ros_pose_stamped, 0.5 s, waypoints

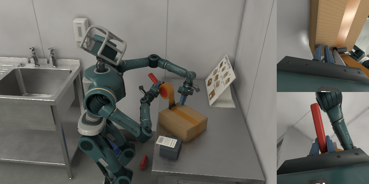R 376 215 233, 42 88 21, 29 -35 89, 22. L 543 137 119, -27 -30 -92, -73 -56 40, 11. Base. Camera 373 -1465 1174, -7 85 -52, 100 7 -2
right_pose: {position: {x: 0.3764, y: 0.2148, z: 0.2331}, orientation: {x: 0.264, y: 0.569, z: 0.779, w: 0.008}}
right_gripper: {position: 0.0219}
left_pose: {position: {x: 0.5426, y: 0.1367, z: 0.1193}, orientation: {x: 0.881, y: -0.425, z: -0.055, w: 0.199}}
left_gripper: {position: 0.0111}
base: {forward: 0.0000, left: 0.0000, turn_left: 0.000}

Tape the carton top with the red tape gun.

right_pose: {position: {x: 0.3277, y: 0.2732, z: 0.1778}, orientation: {x: 0.198, y: 0.639, z: 0.739, w: 0.081}}
right_gripper: {position: 0.0001}
left_pose: {position: {x: 0.5419, y: 0.1369, z: 0.0985}, orientation: {x: 0.882, y: -0.425, z: -0.059, w: 0.196}}
left_gripper: {position: 0.0134}
base: {forward: 0.0001, left: 0.0000, turn_left: 0.000}
